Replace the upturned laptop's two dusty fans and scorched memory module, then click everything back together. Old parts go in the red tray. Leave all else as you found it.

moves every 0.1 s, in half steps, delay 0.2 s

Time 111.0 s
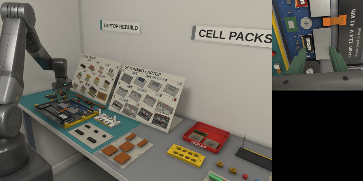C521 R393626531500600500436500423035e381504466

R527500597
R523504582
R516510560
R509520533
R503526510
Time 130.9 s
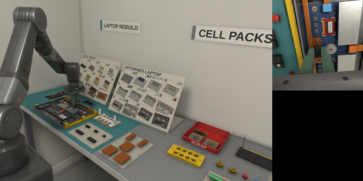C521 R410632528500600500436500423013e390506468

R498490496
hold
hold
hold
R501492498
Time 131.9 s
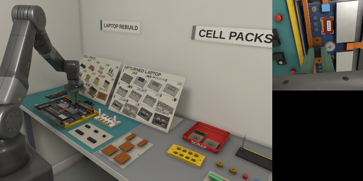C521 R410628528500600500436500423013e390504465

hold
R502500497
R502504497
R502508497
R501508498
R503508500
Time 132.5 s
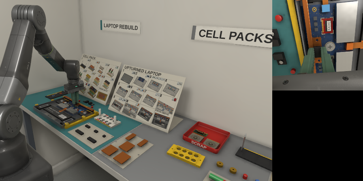C521 R410629527500600500436500423013e390504465

R501508498
R501508498
R501512498
R501508498
hold
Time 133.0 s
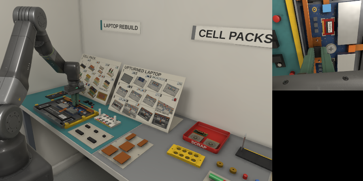C521 R410632528500600500436500423013e390505467

hold
R501500498500500500510
hold
hold
hold
hold
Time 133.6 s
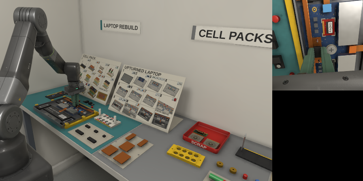C521 R410632528500600500436500423013e390506468

R501498498
hold
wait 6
R500482497
R499466502
R496464519
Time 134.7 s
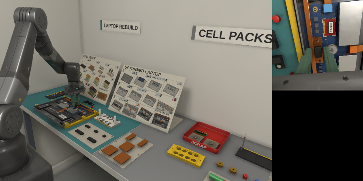C521 R410632528500600500436500423023e390506468

R495472545
R494486574
R491496592
R492506585
R494512564
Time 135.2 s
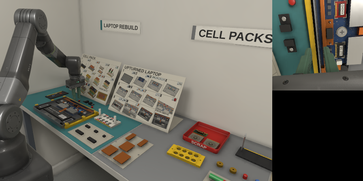C521 R409626540500600500436500423023e389507469

R497522535
R499528512
R500520500
hold
hold
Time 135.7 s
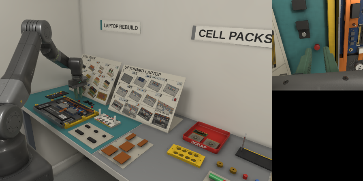C521 R408631553500600500436500423023e389519480

hold
R501508498
R501516498
R501520498
R500516497
R500508497
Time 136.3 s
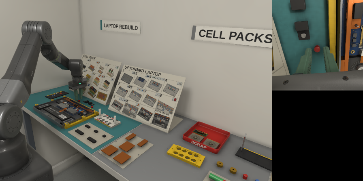C521 R408634553500600500436500423023e389520481

hold
hold
R501498498500500500477
hold
hold
hold
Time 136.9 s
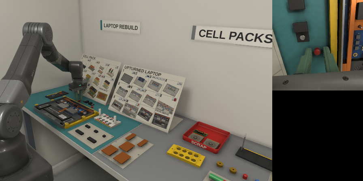C521 R408636553500600500436500423023e389521482

hold
hold
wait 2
R500484497
R499468494
R499452484
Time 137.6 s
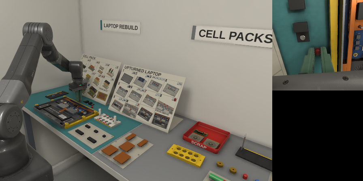C521 R408636553500600499436500423011e389521482

R496448468
R493462441
R489484419
R487496418
R488502430500500500500
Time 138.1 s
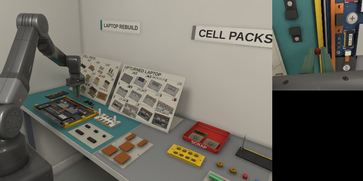C521 R407626544500600500436500423011e388512474

R494510457
R499516480
R500512493
hold
hold
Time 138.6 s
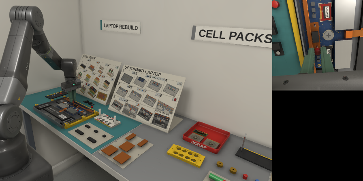C521 R405628531500600500436500423011e387505467

hold
R501508498
R501520498
R501524498
R501522498
R500524497
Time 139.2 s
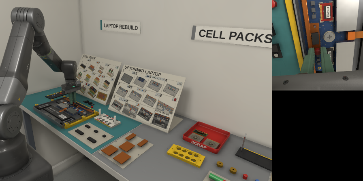C521 R405631531500600500436500423011e387506468

R500528497
R500530497
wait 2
R500522497
R500512497
R500504497
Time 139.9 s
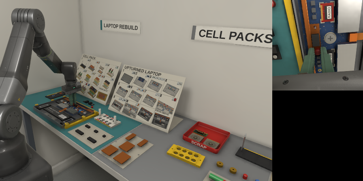C521 R405632531500600501436501423011e387507470

R500496497
hold
hold
R500494497500500500510
hold
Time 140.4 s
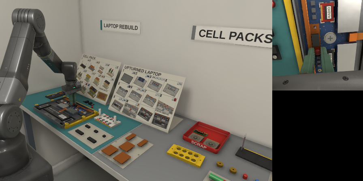C521 R405632531500600500436500423011e387507469

hold
hold
hold
hold
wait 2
R501486498
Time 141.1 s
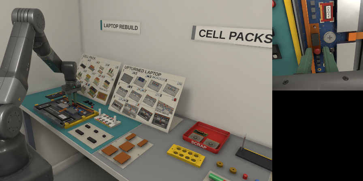C521 R405632531500600500436500423021e387507469

R504472498
R515468496
R534474497
R561484497
R584494496
R594498495
